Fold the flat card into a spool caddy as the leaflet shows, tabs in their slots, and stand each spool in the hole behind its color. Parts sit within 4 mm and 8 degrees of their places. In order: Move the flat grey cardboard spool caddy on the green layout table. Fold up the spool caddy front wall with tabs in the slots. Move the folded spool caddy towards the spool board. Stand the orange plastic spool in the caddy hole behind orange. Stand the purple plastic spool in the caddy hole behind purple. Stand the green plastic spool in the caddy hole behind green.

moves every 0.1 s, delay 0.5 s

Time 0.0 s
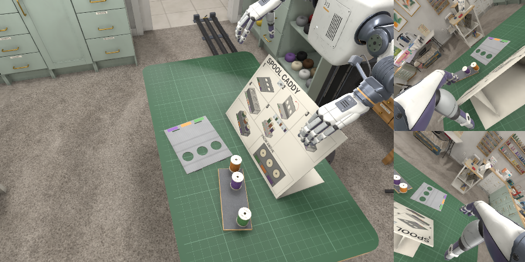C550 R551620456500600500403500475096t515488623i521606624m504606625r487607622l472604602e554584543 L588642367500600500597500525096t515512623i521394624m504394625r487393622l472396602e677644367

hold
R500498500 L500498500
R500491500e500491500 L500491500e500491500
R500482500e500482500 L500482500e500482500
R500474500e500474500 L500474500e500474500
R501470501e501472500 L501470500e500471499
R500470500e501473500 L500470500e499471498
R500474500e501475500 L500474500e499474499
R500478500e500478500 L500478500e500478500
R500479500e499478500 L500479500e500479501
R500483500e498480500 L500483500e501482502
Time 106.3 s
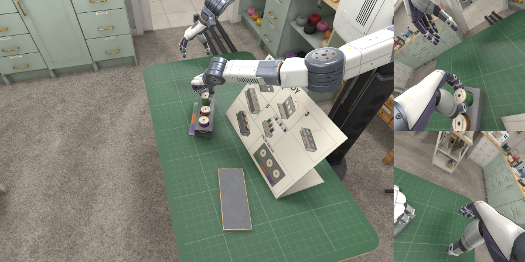C550 R498658490514599499401514508089t515495624i521599626m504599626r488599622l473598606e564605557 L508682449504600501554498416030t515476624i524432625m506430625r490457556l478458550e584607391

hold
hold
hold
hold
Lt500491498i499505499m500505498
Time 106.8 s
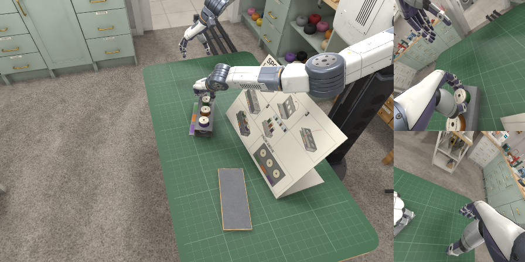C550 R498658490514599499401514508089t515495624i521599626m504599626r488599622l473598606e564605557 L509687449500600501554501416030t515476624i524432625m506430625r490457556l478458550e586610389

Lt500501500i500501500m500501500
Lt500502500i500498500m500498500
Lt500503500i500495500m500496500
Lt500507500i500491500m500491500r500501502l500501501
Lt500507500i500492500r500503504l501502505
Lt500504500m500496500r500501505l500501504
Lr500501503l501502504
Lr500500502l501501504
Lr500500502l501501504
Lr500500502
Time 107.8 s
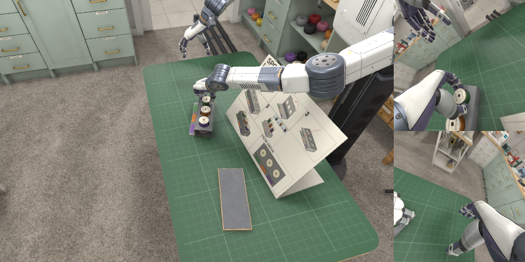C550 R498658490514599499401514508089t515495624i521599626m504599626r488599622l473598606e564605557 L509687449500600501554501416040t515481624i524426625m506425625r490457556l478459551e586610390

Lr500500502
Lr500500502
L500499500r500500502
L500495500l500500501
L500489500r500501501
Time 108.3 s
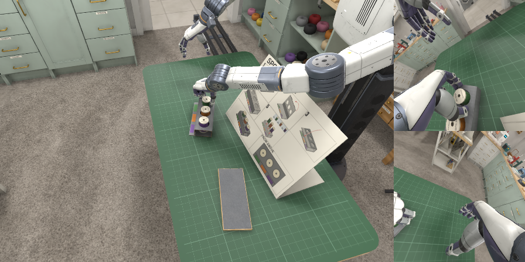C550 R498658490514599499401514508089t515495624i521599626m504599626r488599622l473598606e564605557 L509687449500600501554501416049t515485624i524421625m506421625r490459562l479461558e586610390

L500479500
L501472498t500506500i500494500m500494500
L504465490t500512500i500488500m500488500
L508463480
L512460469
L515461464
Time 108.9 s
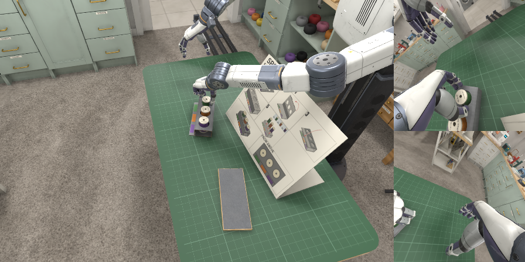C550 R498658490514599499401514508089t515495624i521599626m504599626r488599622l473598606e564605557 L509685449500600501554501416049t515485624i524421625m506421625r490460566l479461560e586609389

L514467467
L510476476
L505488488
hold
hold
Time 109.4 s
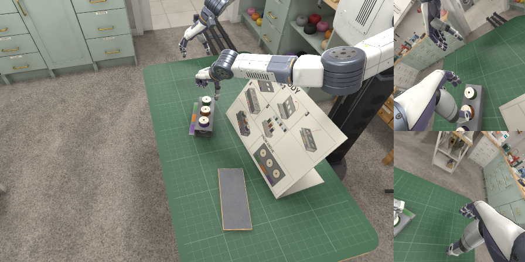C550 R498658490514599499401514508089t515495624i521599626m504599626r488599622l473598606e564605557 L512668441500600501554501416072t515497624i524410625m506410625r490460566l479461560e588598379

hold
hold
hold
hold
hold
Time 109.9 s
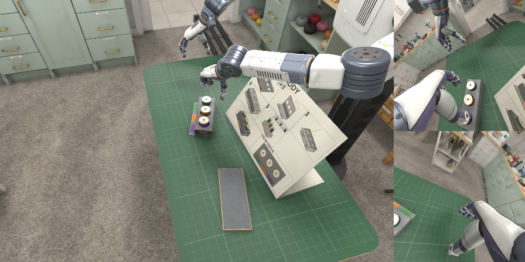C550 R498658490514599499401514508089t515495624i521599626m504599626r488599622l473598606e564605557 L516660433500600501554501416072t515497624i524410625m506409625r490460566l479461560e594591369

hold
hold
hold
hold
hold
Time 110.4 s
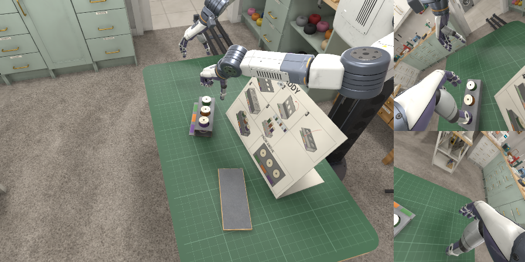C550 R498658490514599499401514508089t515495624i521599626m504599626r488599622l473598606e564605557 L516660433500600501554501416072t515497624i524410625m506409625r490460566l479461560e594591369

hold
hold
